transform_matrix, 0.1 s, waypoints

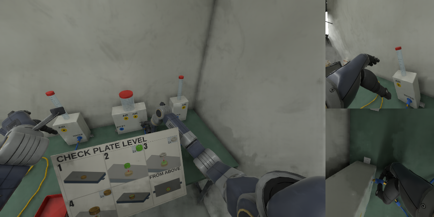R 653 -56 37, 46 80 -40, -8 -41 -91, 2, tips 15 35 105, 19 57 107, 7 46 62, -11 43 55, -22 42 51. L 561 329 279, 67 14 -72, -47 -67 -57, 96, tips 15 12 123, 21 -106 124, 4 -106 125, -13 -107 122, -28 -104 102. Base. Camera 116 -25 595, 76 -24 -61, -30 -95 0
right matrix: 0.886 -0.081 0.457 0.653 -0.448 -0.406 0.796 -0.056 0.121 -0.910 -0.396 0.037; gripper: 0.002; thumb: 0.015 0.035 0.105; index: 0.019 0.057 0.107; middle: 0.007 0.046 0.062; ring: -0.011 0.043 0.055; little: -0.022 0.042 0.051
left matrix: 0.567 -0.473 0.674 0.561 -0.729 -0.670 0.143 0.329 0.383 -0.572 -0.725 0.279; gripper: 0.096; thumb: 0.015 0.012 0.123; index: 0.021 -0.106 0.124; middle: 0.004 -0.106 0.125; ring: -0.013 -0.107 0.122; little: -0.028 -0.104 0.102
base: 0.000 0.000 0.000

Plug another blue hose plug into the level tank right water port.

right matrix: 0.885 -0.078 0.459 0.661 -0.449 -0.405 0.797 -0.056 0.123 -0.911 -0.394 0.039; gripper: 0.000; thumb: 0.020 0.056 0.093; index: 0.023 0.037 0.094; middle: 0.007 0.045 0.062; little: -0.021 0.042 0.051
left matrix: 0.568 -0.474 0.673 0.562 -0.729 -0.669 0.143 0.329 0.383 -0.572 -0.725 0.279
